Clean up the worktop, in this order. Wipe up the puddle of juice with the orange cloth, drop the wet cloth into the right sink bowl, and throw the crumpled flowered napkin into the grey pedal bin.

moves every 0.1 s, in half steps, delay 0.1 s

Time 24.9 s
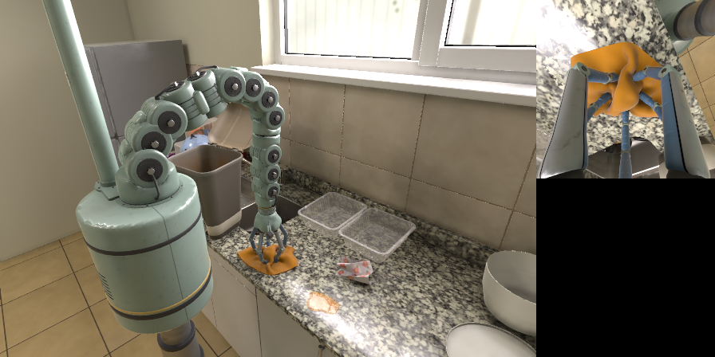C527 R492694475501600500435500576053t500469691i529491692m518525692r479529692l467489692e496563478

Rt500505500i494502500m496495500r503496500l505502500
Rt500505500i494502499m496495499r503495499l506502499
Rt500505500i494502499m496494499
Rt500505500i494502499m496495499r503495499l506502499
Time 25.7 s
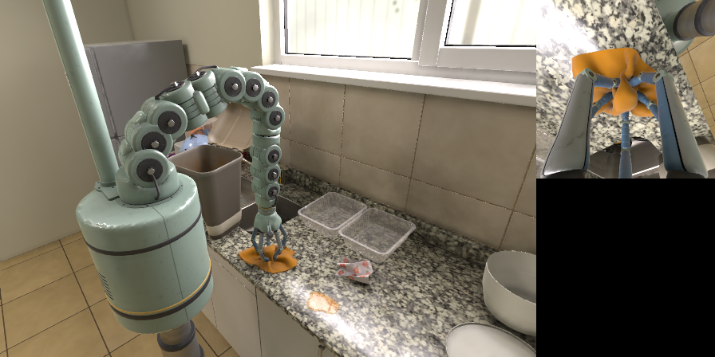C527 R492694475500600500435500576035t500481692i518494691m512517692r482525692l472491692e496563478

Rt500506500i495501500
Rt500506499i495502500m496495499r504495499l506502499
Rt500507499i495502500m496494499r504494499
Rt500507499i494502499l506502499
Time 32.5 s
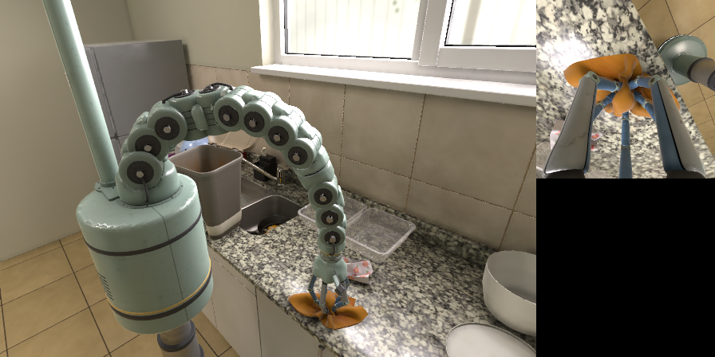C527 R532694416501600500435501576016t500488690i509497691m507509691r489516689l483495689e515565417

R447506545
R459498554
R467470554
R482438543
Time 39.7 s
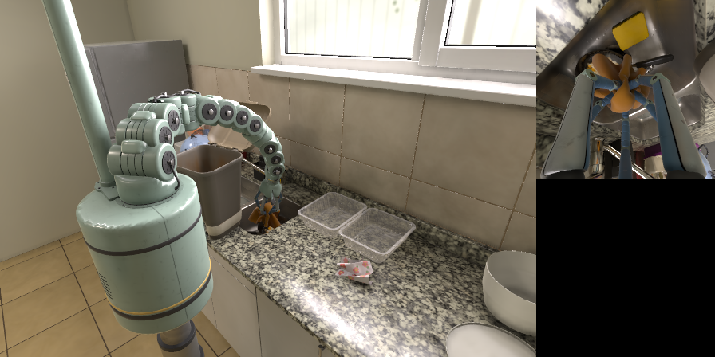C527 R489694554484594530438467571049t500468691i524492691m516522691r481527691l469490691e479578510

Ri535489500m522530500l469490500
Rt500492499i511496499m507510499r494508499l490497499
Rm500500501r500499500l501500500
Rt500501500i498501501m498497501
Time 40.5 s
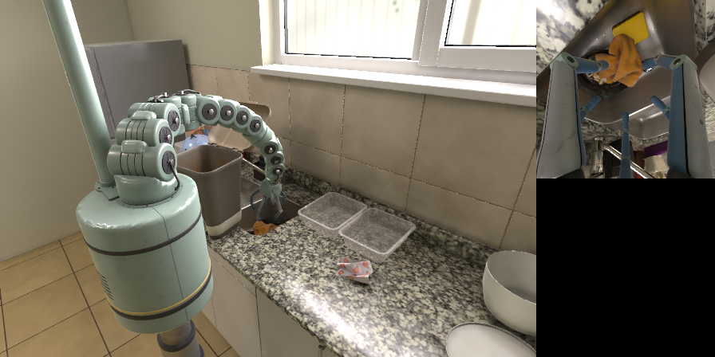C527 R490693553484594530438467571105t500441692i556482692m535548692r465548692l444482692e479576509

R523426477
R532412472
R538412460
R549418449
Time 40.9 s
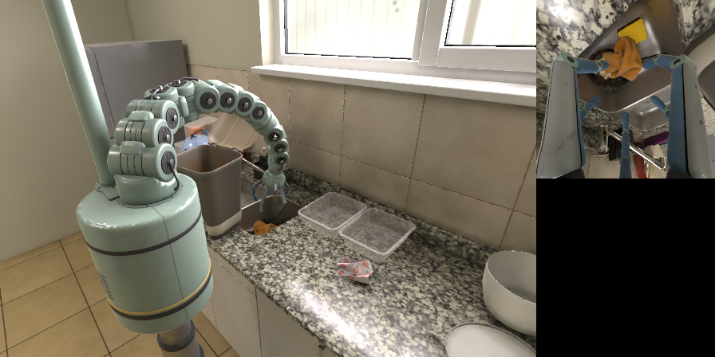C527 R496676547484594531438467571105t500441692i556482692m535548692r465548692l444482692e485560501

R558432437494504500500
R560450427490508497500
R563470421488510495500
R567484416488510495500
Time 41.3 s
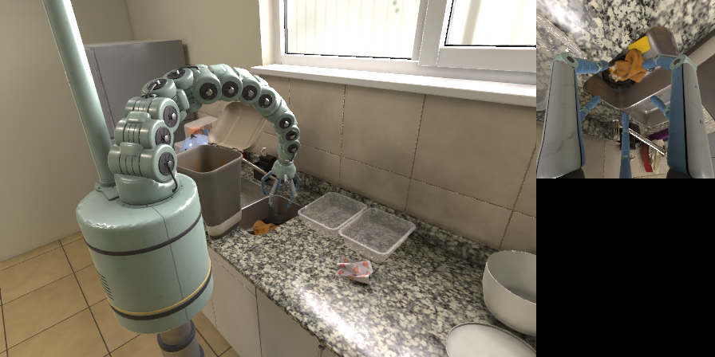C527 R508665532488596527441471575105t500441692i556482692m535548692r465548692l444482692e493549489

R569492416488510495500
R569498416488510495500
R567502416488510493500e520504463
R565502416488508493500e516506465
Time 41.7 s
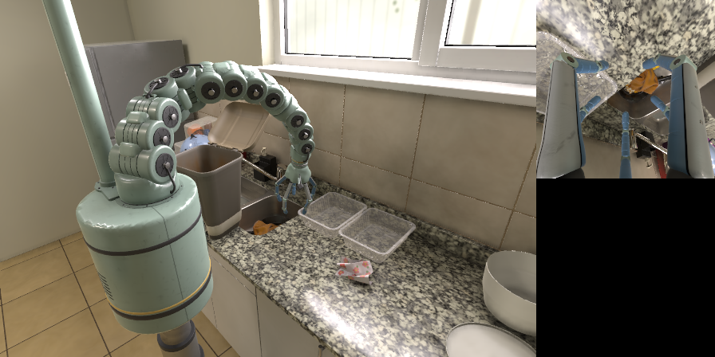C527 R523664513494598521446479581105t500441692i556482692m535548692r465548692l444482692e499547479

R563502415488508493500e518508469
R565502416488510493500
R567500418490510493500
R565502418490510493500
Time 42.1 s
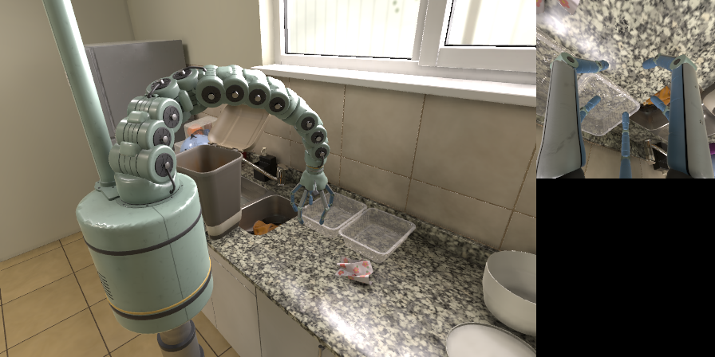C527 R537665495499599514451487586105t500441692i556482692m535548692r465548692l444482692e503549471

R565502418488510493500
R565502418488510493500
R563504415488510493500e521526483
R565504416490510493500e519532481
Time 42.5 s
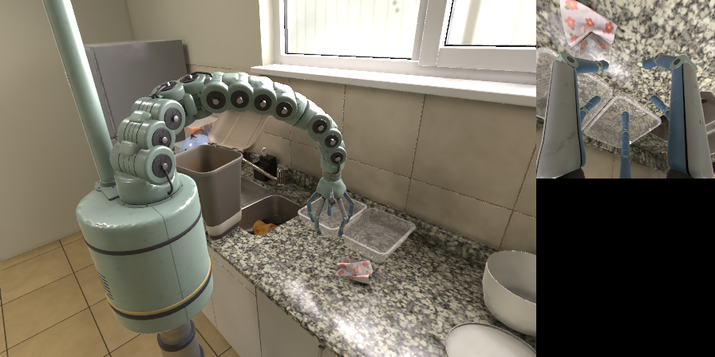C527 R550665476503600507457495590105t500441692i556482692m535548692r465548692l444482692e508553465

R567510418490510493500e523538477
R565518420490508493500
R563526419
R558526425
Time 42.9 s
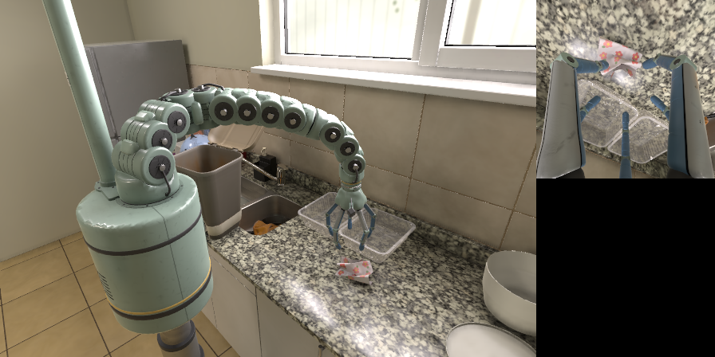C527 R566669457506600501461501592105t500441692i556482692m535548692r465548692l444482692e515562459

R541528440
R532520460
R513512481
R506502492e502496494
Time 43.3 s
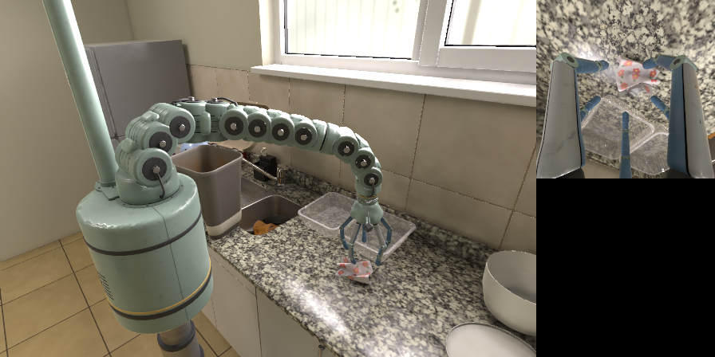C527 R571673449507600501461502592105t500441692i556482692m535548692r465548692l444482692e520570452

Re502494496
hold
R500502502t500502500i498501500m499498500r502498500l503501500
R490518505t500505500i496501500m497496500r503496500l505502500
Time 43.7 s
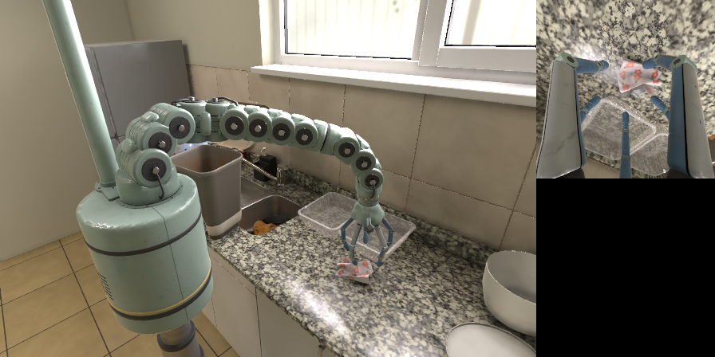C527 R571673449507600501461502592105t500442692i556482692m534547692r466547692l444482692e520569452

R479536511i496501500
R475550511t500501500i499500500m500499500r500499500l501500500
R475560511t500509499i487504498m492490498r508489498l512504498
R484562507t500502500i498501500m499498500r501499500l502500500
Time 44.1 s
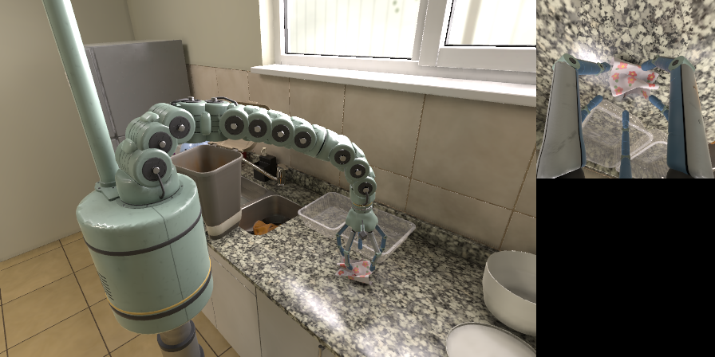C527 R567683451507600501461502592093t500447691i551484692m531543691r469543691l450484691e519574454

R492558506t500508499i490503499m494492499r506492499l510503499e510532493
R496552500t500496501i505498501m503504501r497505501l495498501e515528487
R498542500t500497500e513524487
R498524498e507514490
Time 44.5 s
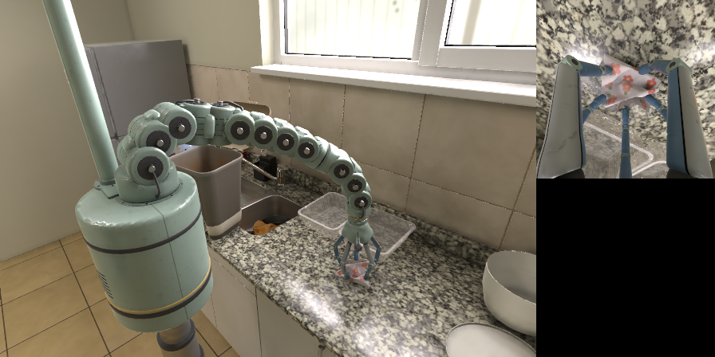C527 R566694452507600500461502592089t500448692i548484692m530541692r470541691l452484691e521581453

R498504502e502500496
Re502500496
Rm501501500
hold
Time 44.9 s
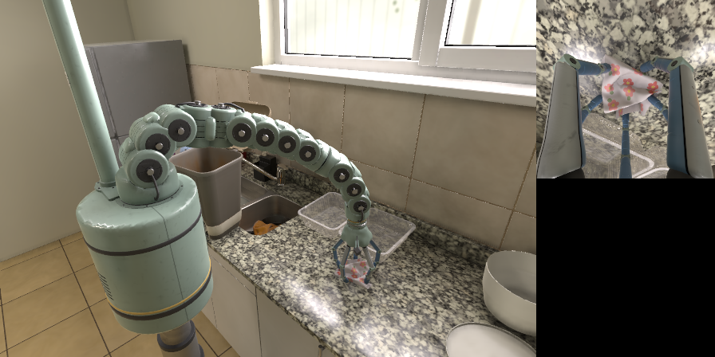C527 R565695452507600501461502592092t500447691i550484692m530542692r469543692l450484691e521581452

R500500500
hold
hold
Rt500514501i487504501m492490501r508489501l512504501
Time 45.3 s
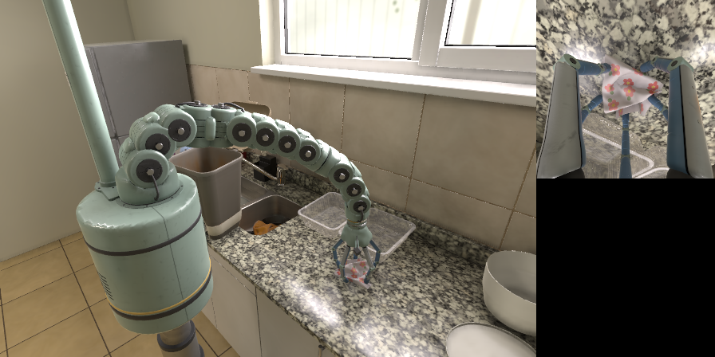C527 R565695452507600501461502592093t500447691i550484692m531542692r469543692l450484691e521581452

Rt500512503
Rt500512502i487504500m492490500r508489500l512504500
Rt500514501i487504500m492489500r508489500l512504500
Rt500516499i487504499m492489499r508489499l512504499
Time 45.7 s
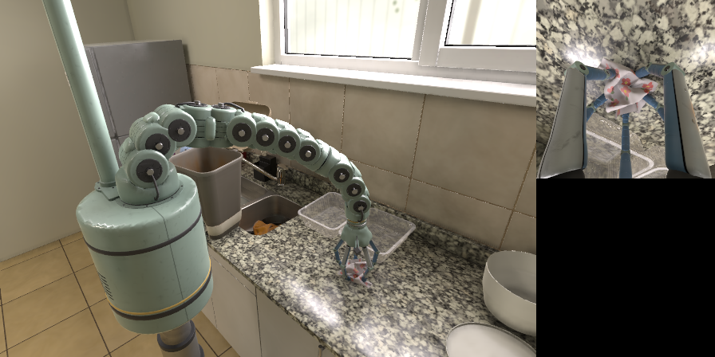C527 R565695452507600501461502592061t500463694i535489692m522530692r479530692l464488692e521581452

Rt500516498i487504499m493490499r508490499l512504499
Rt500516498i487504498m492490499r508489499l512504499
Rt500515498i487504498m493490499r507490499l512504499
Rt500515498i488504498m493490499r507490498l512504499
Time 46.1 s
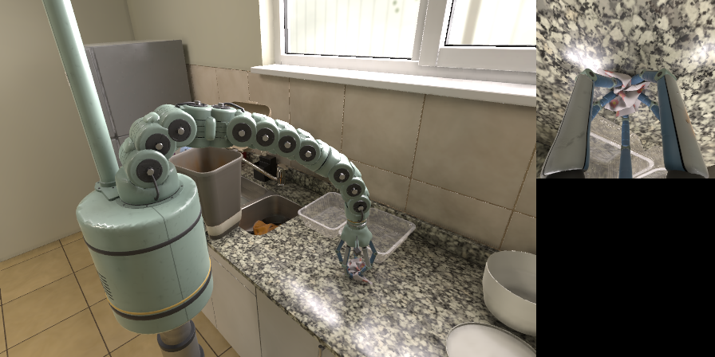C527 R565695452507600501461502592024t500486691i518494691m512517691r489516691l480493691e521581452

Rt500516496i488504498m492490498r508489497l512504498
Ri488504497m492489497r508489496l512504497
Ri488504497m492489497r508490497l513504497
Rt500508497i487504496m492489496r507490497l513504496
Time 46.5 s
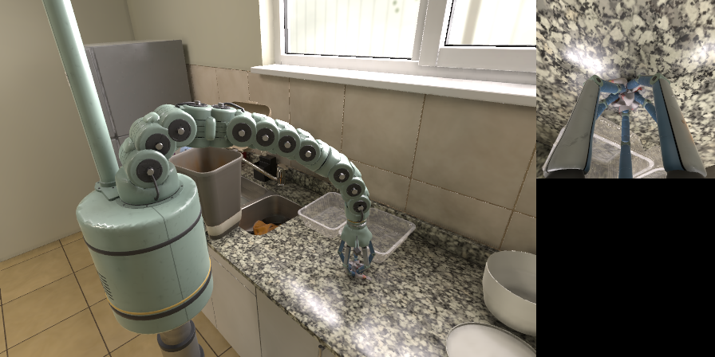C527 R565695452507600501461502592005t500494691i512496691m506509690r494508690l488496691e521581452

Ri486504496l514504496
hold
Rl514505495
hold
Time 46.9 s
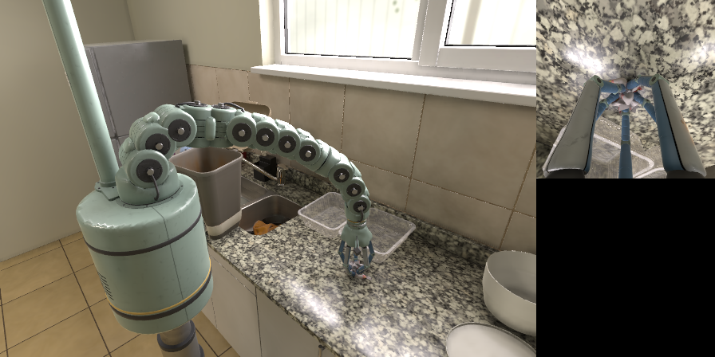C527 R565695452507600501461502592005t500494691i512496691m506508691r495507691l488496692e521581452

hold
hold
hold
hold
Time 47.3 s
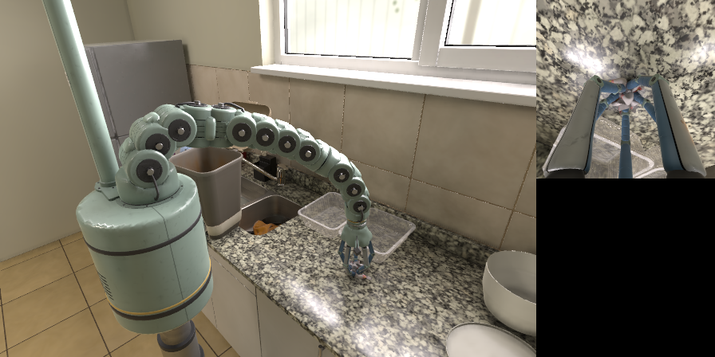C527 R565695452507600501461502592005t500494691i512496691m506508691r495507691l488496692e521581452

hold
hold
hold
hold
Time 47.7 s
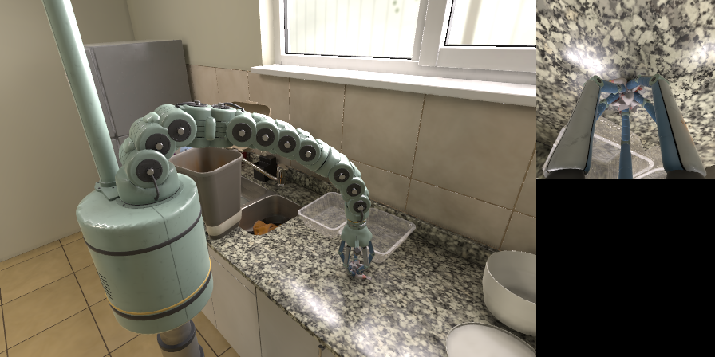C527 R565695452507600501461502592005t500494691i512496691m506508691r495507691l488496692e521581452

R500474500
R498444502
R490416507
R477402513
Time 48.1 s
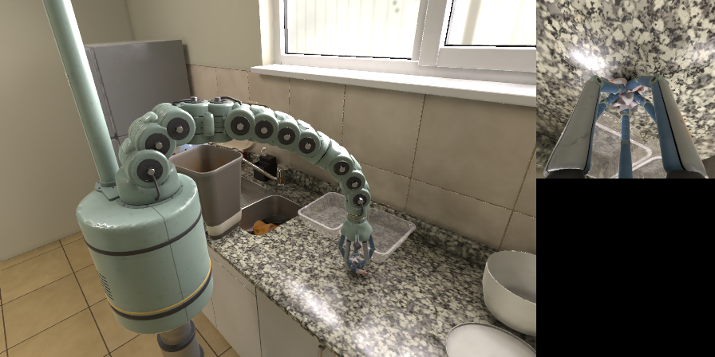C527 R564685453508600501461502592005t500494691i512496691m506508691r495507691l488496692e521569452

R465400522
R456408526
R463428524
R473450516
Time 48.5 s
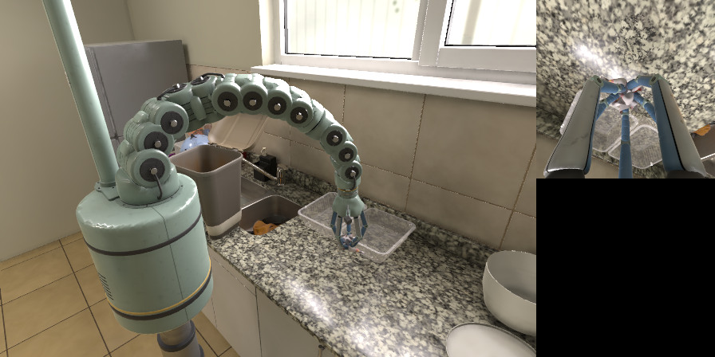C527 R556665458509600501461502592005t500494691i512496691m506508691r495507691l488496692e515548451

R486474507
hold
hold
R500500500
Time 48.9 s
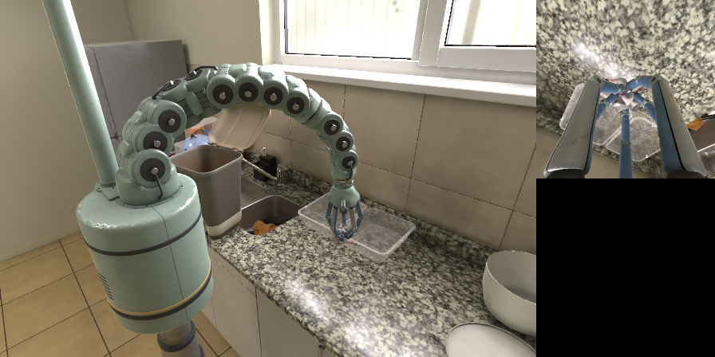C527 R555662459507600501461502592005t500494691i512496691m506508691r495507691l488496692e514545451

hold
hold
hold
hold
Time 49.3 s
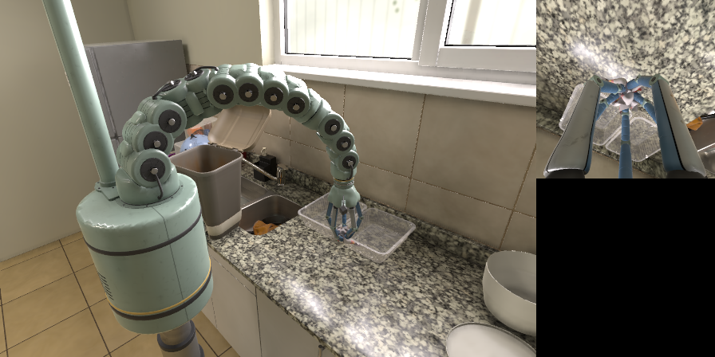C527 R555662459507600501461502592005t500494691i512496691m506508691r495507691l488496692e514545451

hold
hold
hold
hold
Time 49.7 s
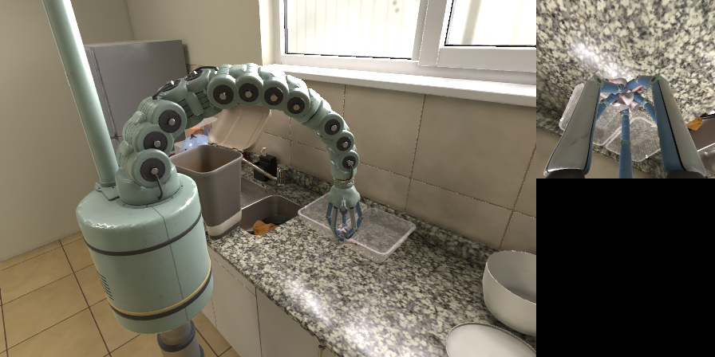C527 R555662459507600501461502592005t500494691i512496691m506508691r495507691l488496692e514545451

hold
hold
hold
hold
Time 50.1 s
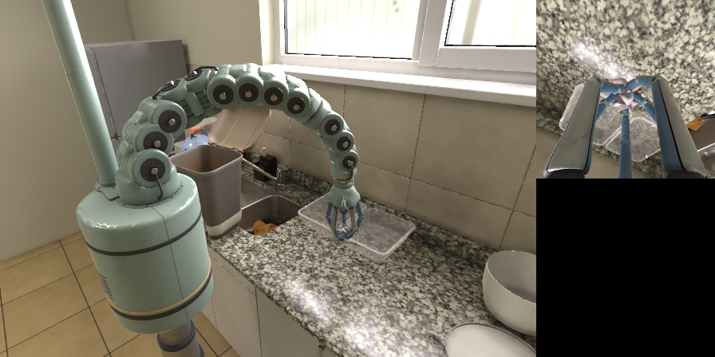C527 R555662459507600501461502592005t500494691i512496691m506508691r495507691l488496692e514545451

hold
hold
hold
hold
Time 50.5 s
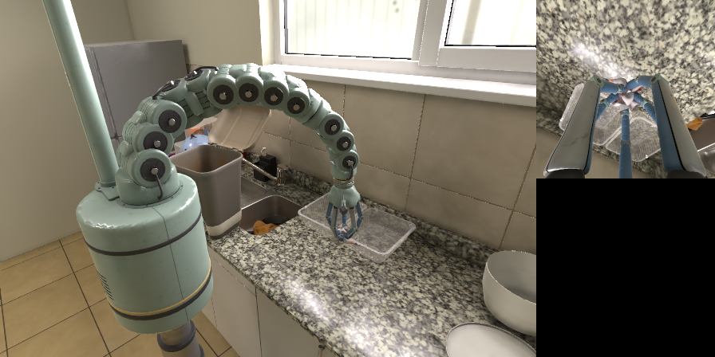C527 R555662459507600501461502592005t500494691i512496691m506508691r495507691l488496692e514545451

hold
hold
hold
hold
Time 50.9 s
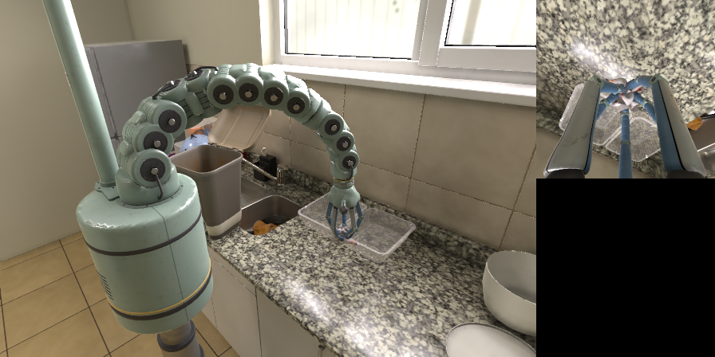C527 R555662459507600501461502592005t500494691i512496691m506508691r495507691l488496692e514545451

hold
hold
hold
hold
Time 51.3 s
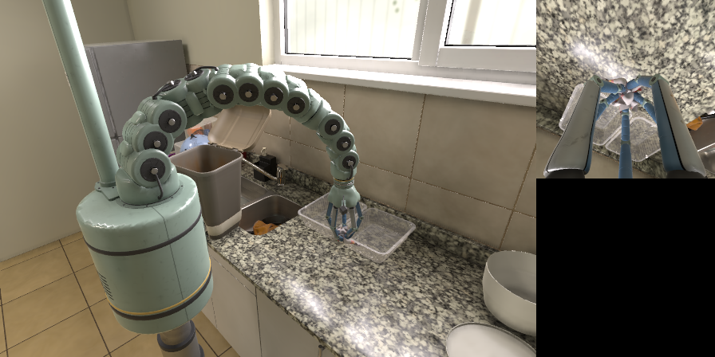C527 R555662459507600501461502592005t500494691i512496691m506508691r495507691l488496692e514545451

hold
hold
hold
hold
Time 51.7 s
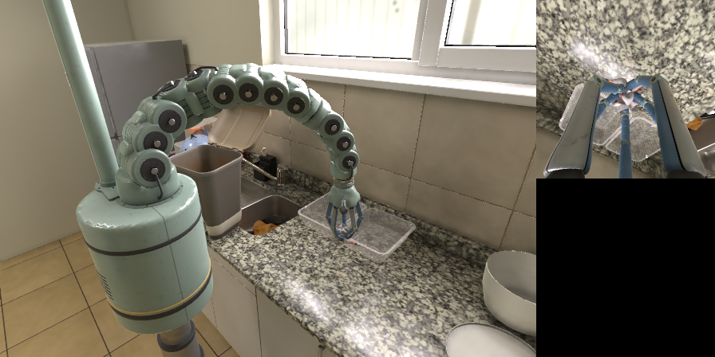C527 R555662459507600501461502592005t500494691i512496691m506508691r495507691l488496692e514545451

hold
hold
hold
hold
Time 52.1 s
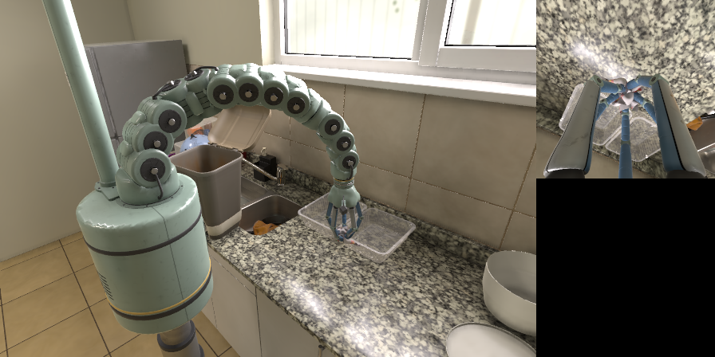C527 R555662459507600501461502592005t500494691i512496691m506508691r495507691l488496692e514545451

hold
hold
hold
hold
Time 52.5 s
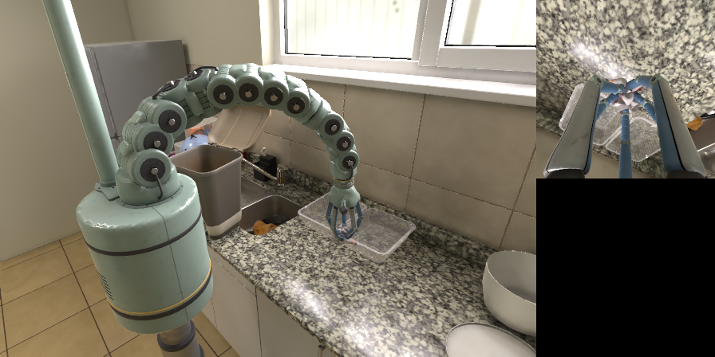C527 R555662459507600501461502592005t500494691i512496691m506508691r495507691l488496692e514545451

hold
hold
hold
hold
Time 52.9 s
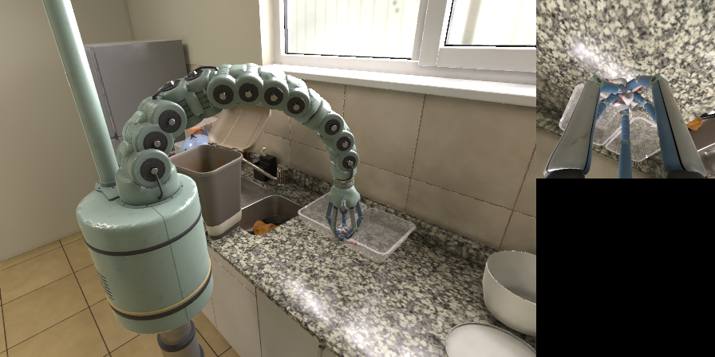C527 R555662459507600501461502592005t500494691i512496691m506508691r495507691l488496692e514545451

hold
hold
hold
hold
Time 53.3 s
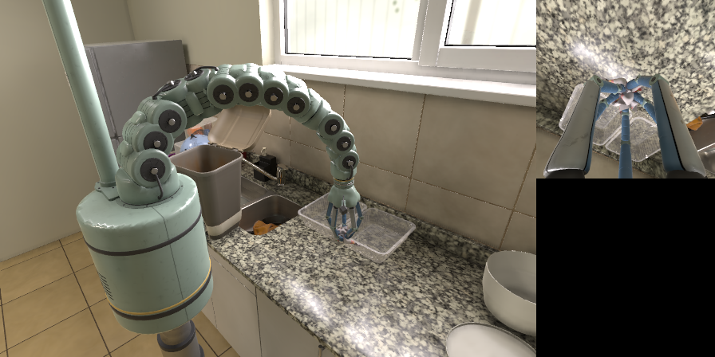C527 R555662459507600501461502592005t500494691i512496691m506508691r495507691l488496692e514545451

hold
hold
hold
hold
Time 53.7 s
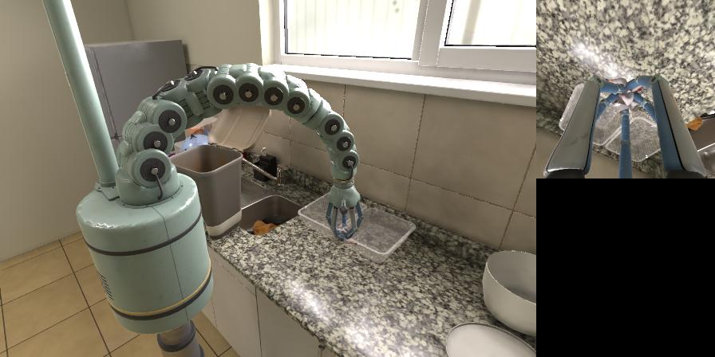C527 R555662459507600501461502592005t500494691i512496691m506508691r495507691l488496692e514545451

hold
hold
hold
hold
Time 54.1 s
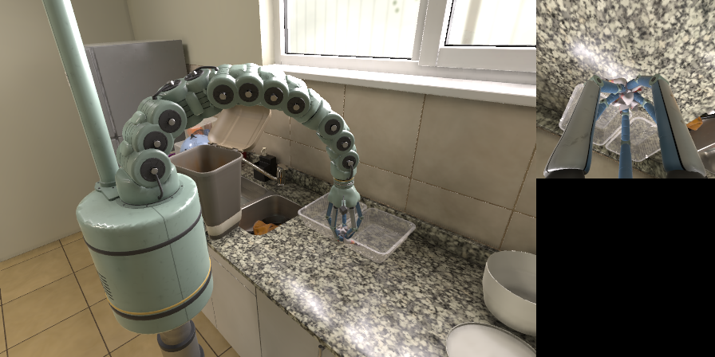C527 R555662459507600501461502592005t500494691i512496691m506508691r495507691l488496692e514545451

hold
hold
hold
hold
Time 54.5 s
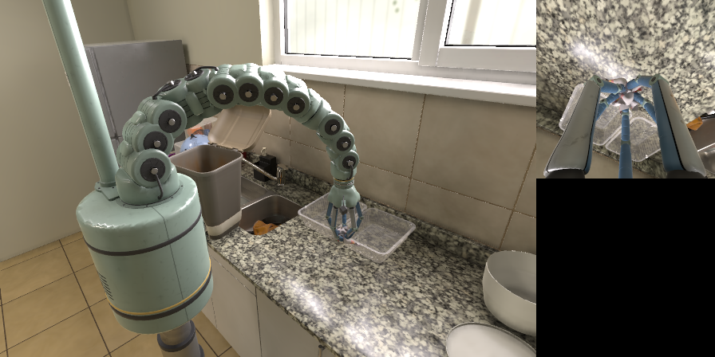C527 R555662459507600501461502592005t500494691i512496691m506508691r495507691l488496692e514545451

R483486511
R465470522500500502500
R444454535
R436442540
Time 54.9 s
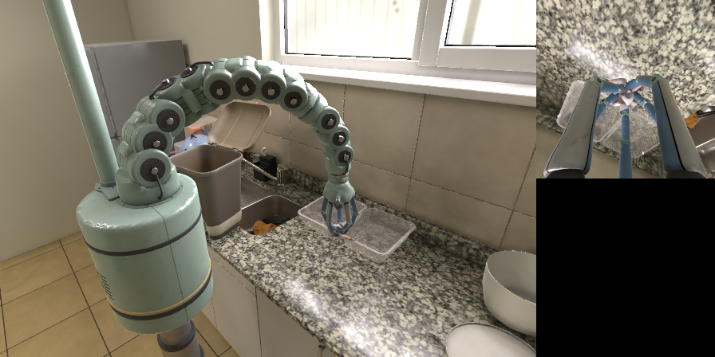C527 R548657463507600501462502592005t500494691i512496691m506508691r495507691l488496692e511538452

R427438544500500504500
R425436546
R425438548502500506500
R425438546
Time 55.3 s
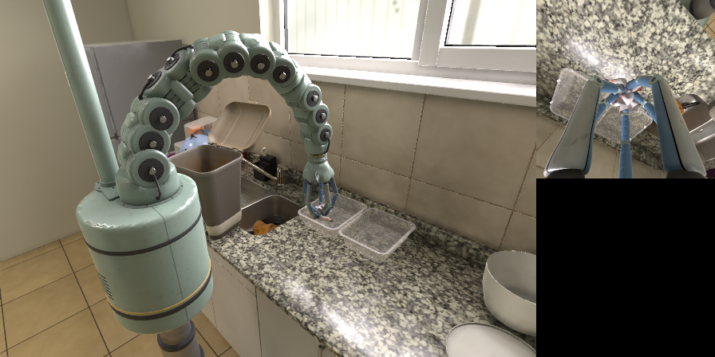C527 R533644473507600500461502592005t500494691i512496691m506508691r495507691l488496692e502522455

R427436546500500506500
R425438546500500508500
R427436548
R427436548
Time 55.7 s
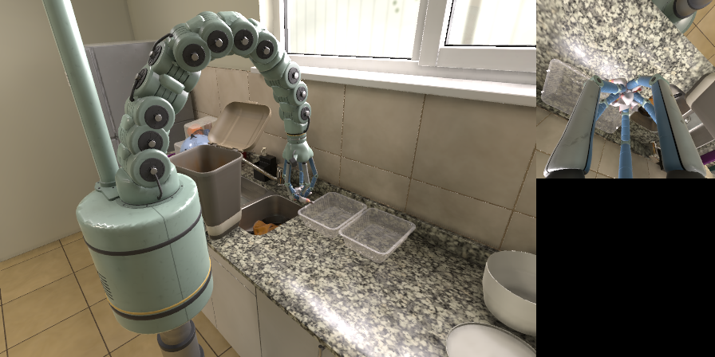C527 R517630483505600500462502592005t500494691i512496691m506508691r495507691l488496692e490509461

R425436548500500506500
R423438550
R425438550500500506500
R427438548
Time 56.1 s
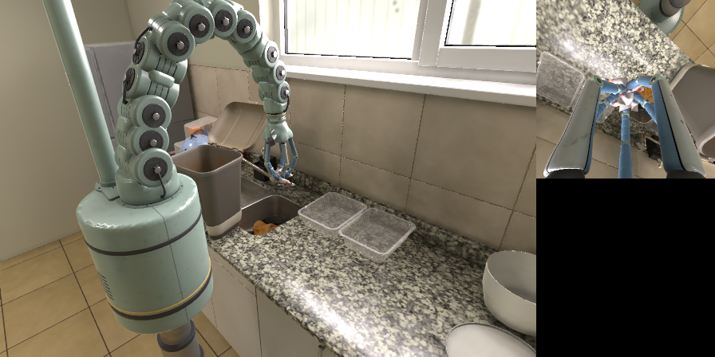C527 R501617492504600500462501592005t500494691i512496691m506508691r495507691l488496692e476498466

R427436550500500506500
R423438550
R421444552
R419448553500500504500
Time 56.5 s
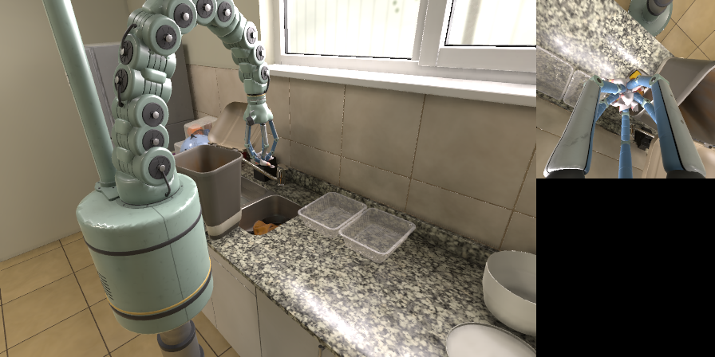C527 R485604502502600500462501592005t500494691i512496691m506508691r495507691l488496692e463490470

R417458555
R413468557500500506500
R411476557
R411484557
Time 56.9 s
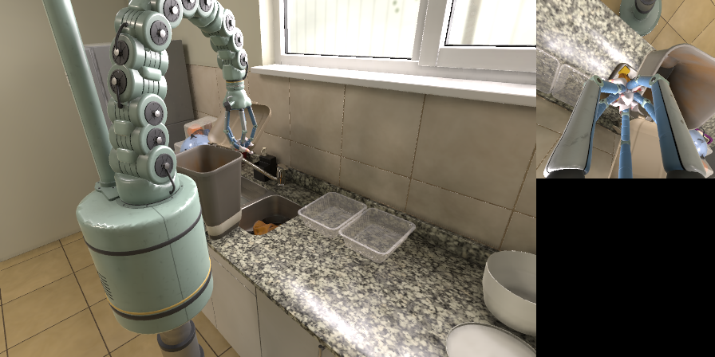C527 R467596514501600500462501592005t500494691i512496691m506508691r495507691l488496692e449485477

R409492557
R409498557
R411508557
R415522555
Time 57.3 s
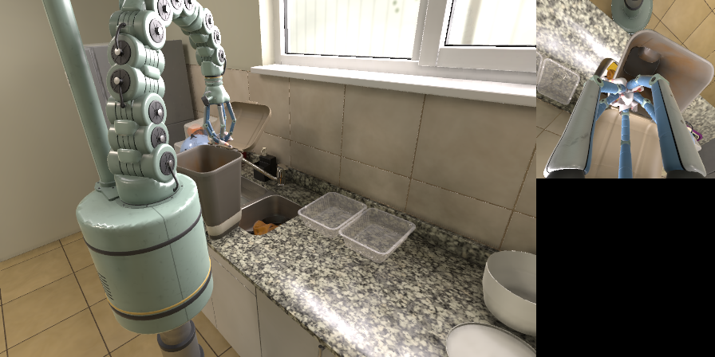C527 R445596528500600499462501592005t500494691i512496691m506508691r495507691l488496692e436486487

R427546546
R442562535
R463560522
R481548513
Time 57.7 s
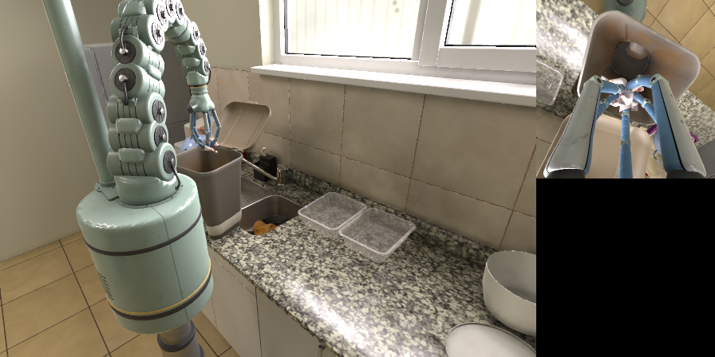C527 R435607535500600499462501592005t500494691i512496691m506508691r495507691l488496692e428493497

R492526504
R498510500502500500500
hold
R502500500
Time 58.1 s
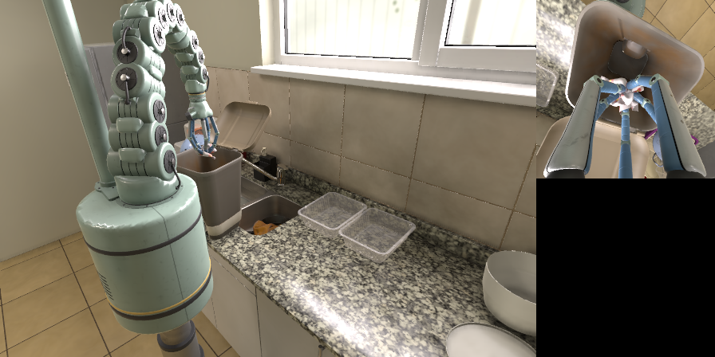C527 R433610535500600500462500592005t500494691i512496691m506508691r495507691l488496692e427495498

hold
hold
hold
hold
